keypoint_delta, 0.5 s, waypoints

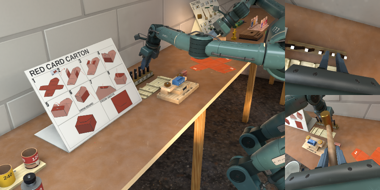R 288 413 1328, -74 67 3, 3 0 100, 23. L -11 537 1341, -31 92 23, 59 0 81, 22. Base. Camera 613, -2 47 88, 100 4 0

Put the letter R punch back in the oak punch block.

R502499500498496523496496477 L483470482502500499502500499 B500500500
